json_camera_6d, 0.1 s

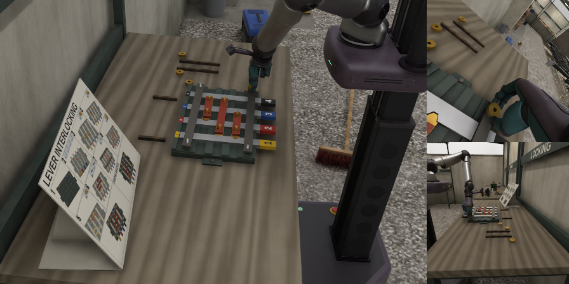R 138 -195 1750, -5 81 59, 8 -58 81, 19, tips 13 29 124, 23 64 125, 6 61 124, -10 43 56, -22 42 51. Base. Camera 951, 5 -80 -60
{"arm": {"position": [0.138, -0.195, 1.750], "rotation": [-0.996, -0.088, 0.034, 0.079, -0.581, 0.810], "gripper": 0.019, "thumb": [0.013, 0.029, 0.124], "index": [0.023, 0.064, 0.125], "middle": [0.006, 0.061, 0.124], "ring": [-0.010, 0.043, 0.056], "little": [-0.022, 0.042, 0.051]}, "base": [0.000, 0.000, 0.000]}

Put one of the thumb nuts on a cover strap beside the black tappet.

{"arm": {"position": [0.134, -0.195, 1.749], "rotation": [-0.797, -0.395, 0.457, 0.602, -0.450, 0.659], "gripper": 0.004, "thumb": [0.016, 0.052, 0.116], "index": [0.022, 0.053, 0.122], "middle": [0.006, 0.054, 0.122], "ring": [-0.010, 0.043, 0.056], "little": [-0.021, 0.041, 0.051]}, "base": [0.000, 0.000, 0.000]}
